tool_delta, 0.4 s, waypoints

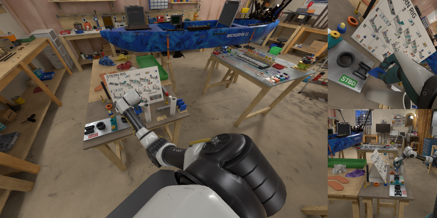R -193 574 547, 12 99 7, -36 -2 93, 3, tips 15 37 124, 24 55 125, 7 55 126, -10 42 56, -22 42 51. Base. Head -41 47. Camera 1546, 0 73 68, 100 0 0

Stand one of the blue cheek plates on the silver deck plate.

R537481506502502499497t502517494i498491497m499492496r499499501l500500500 B500500500 E501500
